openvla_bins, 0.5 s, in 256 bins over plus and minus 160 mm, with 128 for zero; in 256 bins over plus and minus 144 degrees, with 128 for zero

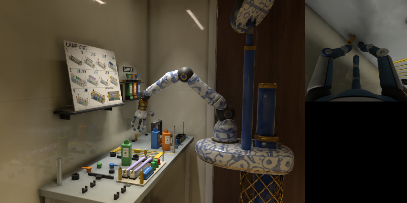R -104 194 1701, -20 94 29, -16 26 -95, 26, tips 0 -21 146, 18 10 146, -18 11 146. Base. Camera 430, 0 -100 -8

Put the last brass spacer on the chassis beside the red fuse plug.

123 140 147 128 128 128 47 128 128 128 128 128 128 128 128 128 128 128 128
